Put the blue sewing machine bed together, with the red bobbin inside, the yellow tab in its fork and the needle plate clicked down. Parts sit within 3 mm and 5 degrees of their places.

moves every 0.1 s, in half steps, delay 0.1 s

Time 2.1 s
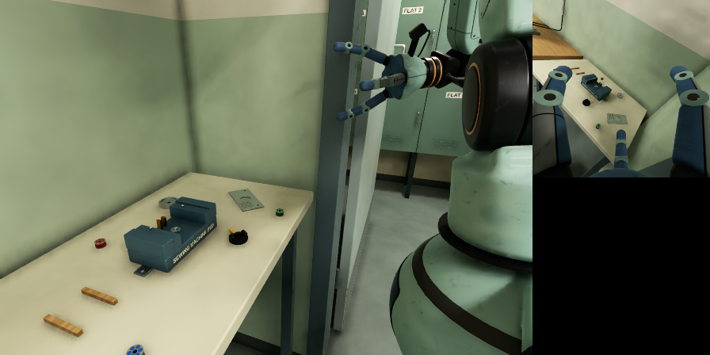C522 R540513405401511487488504599142t500418647i571541647m429541647e578431380

hold
hold
hold
hold
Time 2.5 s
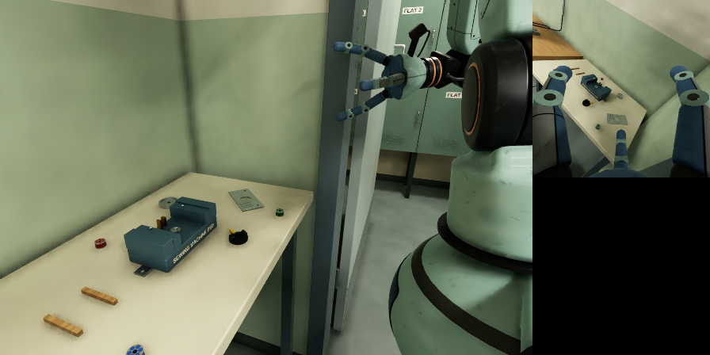C522 R540513405401511487488504599142t500418647i571541647m429541647e578431380

hold
hold
R486502504500502496500t500504500i496498500m504498500
R468506508501502488500t500512500i490494500m510494500
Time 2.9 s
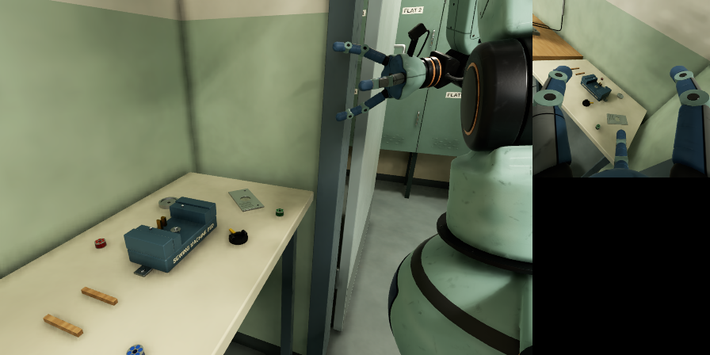C522 R540514405401511487488504599142t500418647i571541647m429541647e578431380

R450510512504504480500i490494500m510494500
R435512517504506476500t500510499i491495499m509495499
R421514519505508472500t500507500i491495500m509495500
R408516520503512468500t500506500i490495500m510495500
